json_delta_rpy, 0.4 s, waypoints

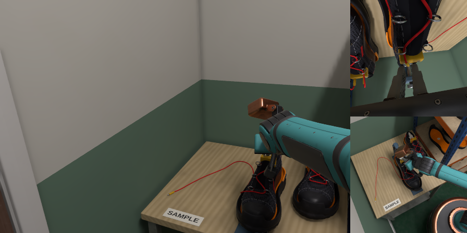R 580 370 158, 69 33 -64, -43 90 0, 13. Camera -238 77 615, 73 58 -36, 61 -79 -7

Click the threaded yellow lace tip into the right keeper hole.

{"arm": {"position": {"x": -1.5, "y": -0.6, "z": -5.3}, "rotation": {"roll": -0.2, "pitch": 0.2, "yaw": 0.0}}}
